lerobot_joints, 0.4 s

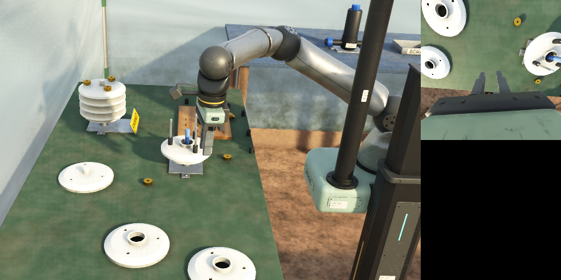R joints -66 64 90 84 -67 92 50, -150 545 171, 0 5 -100, 98 17 0, 26. Torso joints 495. Base. Camera -1235 608 774, 88 -6 -47, -3 -100 6
{"j1.pos": -65.9, "j2.pos": 64.5, "j3.pos": 90.4, "j4.pos": 83.7, "j5.pos": -66.8, "j6.pos": 91.6, "j7.pos": 50.2, "grip.pos": 23, "t1.pos": 494.7, "forward.pos": 0.0, "left.pos": 0.0, "turn_left.pos": 0.0}

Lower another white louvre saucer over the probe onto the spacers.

{"j1.pos": -77.6, "j2.pos": 68.9, "j3.pos": 88.7, "j4.pos": 81.8, "j5.pos": -72.1, "j6.pos": 87.6, "j7.pos": 39.6, "grip.pos": 23, "t1.pos": 495.2, "forward.pos": -0.1, "left.pos": 0.0, "turn_left.pos": 0.0}
